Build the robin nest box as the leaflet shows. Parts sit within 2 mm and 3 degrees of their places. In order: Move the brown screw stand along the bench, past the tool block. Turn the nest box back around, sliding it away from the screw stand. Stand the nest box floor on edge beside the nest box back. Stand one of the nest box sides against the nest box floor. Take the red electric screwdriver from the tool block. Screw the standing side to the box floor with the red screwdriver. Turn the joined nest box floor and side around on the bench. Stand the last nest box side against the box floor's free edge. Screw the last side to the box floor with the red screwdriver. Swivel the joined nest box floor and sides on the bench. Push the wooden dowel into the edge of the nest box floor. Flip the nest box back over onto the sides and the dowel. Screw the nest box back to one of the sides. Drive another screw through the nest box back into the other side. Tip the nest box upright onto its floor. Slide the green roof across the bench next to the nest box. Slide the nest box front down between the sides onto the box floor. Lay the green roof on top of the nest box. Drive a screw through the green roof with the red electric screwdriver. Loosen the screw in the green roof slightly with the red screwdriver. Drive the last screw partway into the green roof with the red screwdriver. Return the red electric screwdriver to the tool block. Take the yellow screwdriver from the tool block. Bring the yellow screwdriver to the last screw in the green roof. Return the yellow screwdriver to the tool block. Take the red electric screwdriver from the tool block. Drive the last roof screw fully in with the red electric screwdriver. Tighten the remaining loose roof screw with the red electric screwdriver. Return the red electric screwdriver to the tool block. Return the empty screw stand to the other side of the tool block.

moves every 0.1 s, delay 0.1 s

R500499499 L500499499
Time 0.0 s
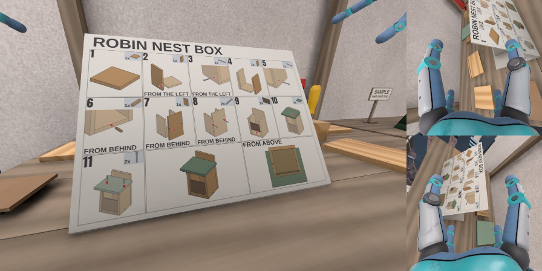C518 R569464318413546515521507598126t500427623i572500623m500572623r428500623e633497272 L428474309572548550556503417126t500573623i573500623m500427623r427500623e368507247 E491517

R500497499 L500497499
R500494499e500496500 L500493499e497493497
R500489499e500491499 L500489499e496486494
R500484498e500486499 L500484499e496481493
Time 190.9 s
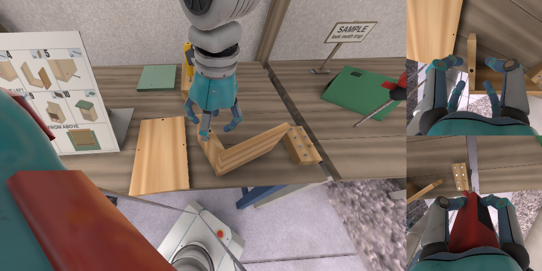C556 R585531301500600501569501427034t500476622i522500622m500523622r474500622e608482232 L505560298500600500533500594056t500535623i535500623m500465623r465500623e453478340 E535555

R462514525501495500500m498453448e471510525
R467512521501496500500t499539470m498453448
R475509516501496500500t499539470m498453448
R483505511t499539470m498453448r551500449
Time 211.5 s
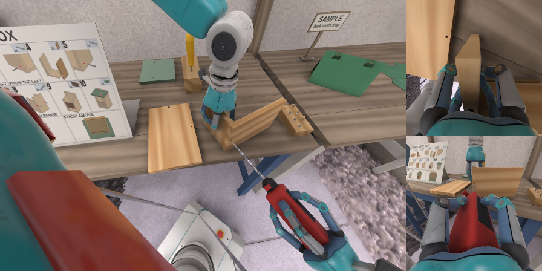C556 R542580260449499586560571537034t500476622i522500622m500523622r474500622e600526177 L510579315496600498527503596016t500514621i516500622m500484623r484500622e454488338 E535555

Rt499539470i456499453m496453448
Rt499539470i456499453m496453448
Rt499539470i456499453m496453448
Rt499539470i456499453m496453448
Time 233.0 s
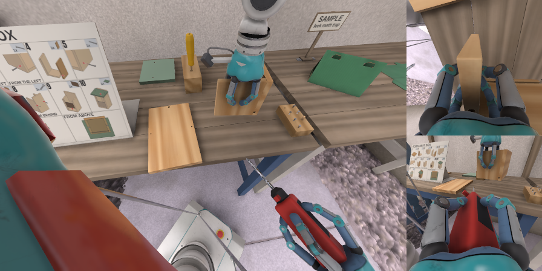C556 R545579254449500586561571536034t500476622i522500622m500523622r474500622e603523172 L526564324500600499424501565016t500514621i516500622m500484623r484500622e459485337 E535555

L509491504501481499500
L509491505501481500500t500465468i456500447m500545442
L508491505500480500500
L508492504500480499500
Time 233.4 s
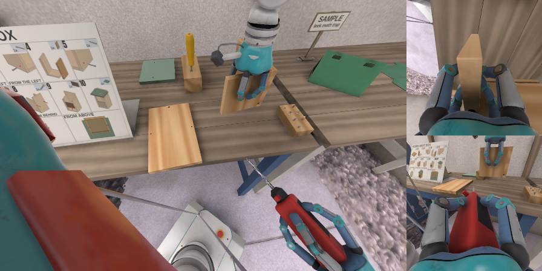C556 R545579254449500586561571536034t500476622i522500622m500523622r474500622e603523172 L530561327500600499408501540016t500514621i516500622m500484623r484500622e461485337 E535555

L508492504501481499500
L509492504501481500500
L510493505501481500500
L509494505501481500500
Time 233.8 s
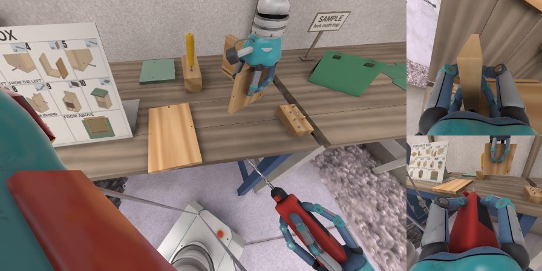C556 R545579254449500586561571536034t500476622i522500622m500523622r474500622e603523172 L534559329501600499401501512016t500514621i516500622m500484623r484500622e464485336 E535555

L509494505501481499500
L510495505500481499500e509498497
L510497505500481499500
L510498504501481500500
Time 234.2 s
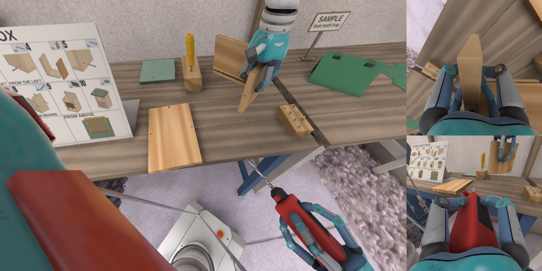C556 R545579254449500586561571536034t500476622i522500622m500523622r474500622e603523173 L538558331502600499401502484016t500514621i516500622m500484623r484500622e467485334 E535555

L509500504501481500500
L509501504501481500500
L507504504501480500500
L507506503501480500500
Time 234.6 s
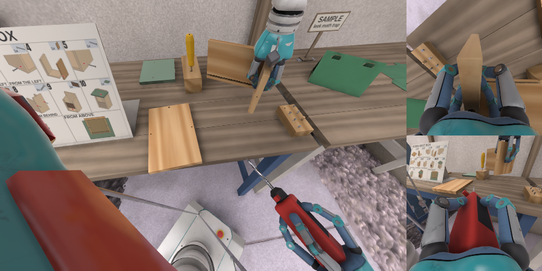C556 R545579254449500586561571536034t500476622i522500622m500523622r474500622e603523173 L542559333502600500409501459016t500514621i516500622m500484623r484500622e470487332 E535555

L506507503501481499500
L505507502500481499500
L503508502500481500500
L503509502501481500500
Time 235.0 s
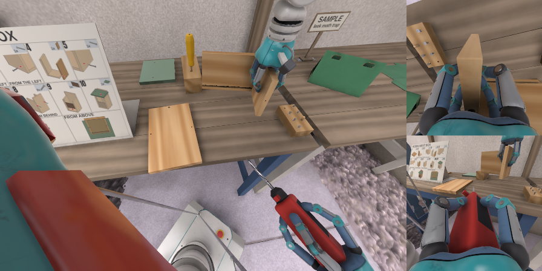C556 R545579254449500586561571536034t500476622i522500622m500523622r474500622e603523172 L545564334503600500427502432016t500514621i516500622m500484623r484500622e474491329 E535555

L503509501501481500500e507504495
L503509501501481500500
L502509501501481500500
L501510500500481500500
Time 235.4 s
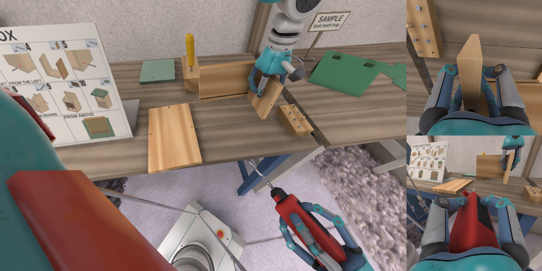C556 R545579254449500586561571536034t500476622i522500622m500523622r474500622e603523172 L546569335503600501449503414016t500514621i516500622m500484623r484500622e476493327 E535555

L501511499500483500500
L501512500501486501500
L501511500501490501500
L500511499500493500500
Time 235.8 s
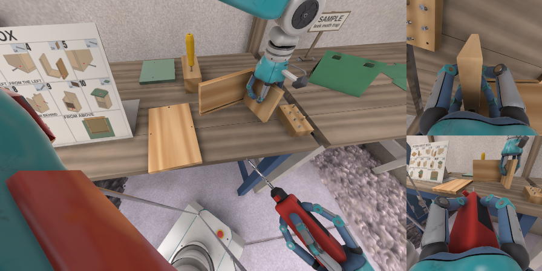C556 R545579254449500586561571536034t500476622i522500622m500523622r474500622e603523172 L547575336502600502469503405016t500514621i516500622m500484623r484500622e478497323 E535555

L499508500
L499505500
hold
L500499499500500501500
